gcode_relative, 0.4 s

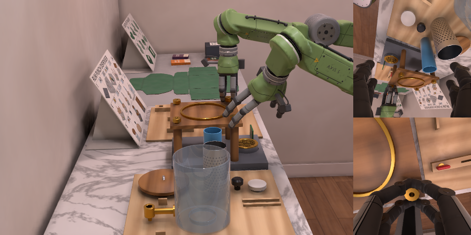R 605 -66 172, 0 0 -100, -2 -100 0, 0, tips 19 -5 145, 18 4 143, -18 4 145, -18 -3 144. L 513 273 242, 33 -47 -82, 82 57 0, 126, tips 18 74 146, 18 -74 147, -18 -74 147, -18 74 146. Base. Camera 483 1518 697, 18 -92 -35, -98 -17 -4

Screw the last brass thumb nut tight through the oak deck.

T1 G91 G1 X-0.8 Y-0.3 Z-0.1 A-0.1 B-0.1 C46.0 S18.9
T1 M100 (thumb) -0.7 -6.9 1.5
T1 M100 (index) 0.0 7.7 1.9
T1 M100 (middle) 0.0 11.0 1.8
T1 M100 (ring) 0.0 -8.7 2.1
T2 G91 G1 X-0.3 Y0.0 Z0.1
